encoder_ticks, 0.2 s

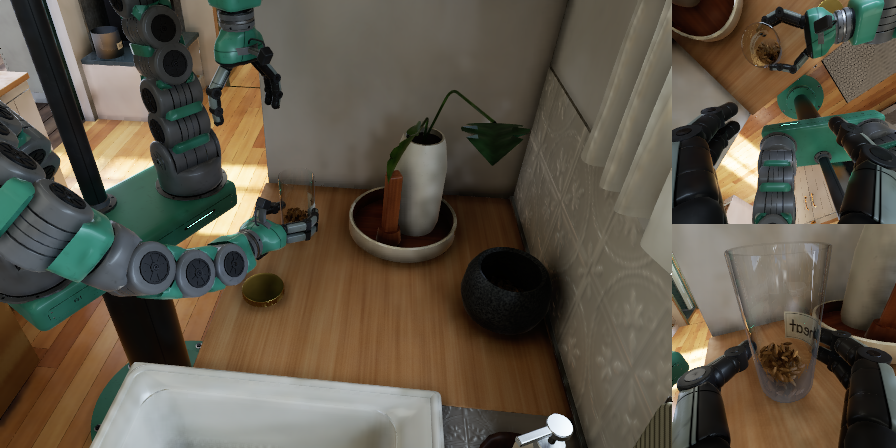R joints -14 12 24 32 51 17 -62, 462 153 978, -9 98 -15, 100 9 0, 62, tips 0 -39 145, 12 40 146, -12 40 146. L joints -9 -3 -3 22 6 33 87, 370 133 1192, 0 0 -100, -22 -98 0, 100, tips 0 59 145, 12 -58 147, -12 -58 147. Camera 1010 -478 1600, -45 64 -62, 81 58 1
1890,2180,2327,2408,2633,2243,1338,62,0,-39,145,12,40,146,-12,40,146,1944,2014,2013,2304,2119,2424,3034,100,0,59,145,12,-58,147,-12,-58,147

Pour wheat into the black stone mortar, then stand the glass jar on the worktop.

1890,2184,2329,2408,2628,2242,1328,47,0,-3,133,12,10,139,-12,8,139,1944,2014,2013,2304,2119,2424,3034,101,0,60,145,12,-58,147,-12,-58,147
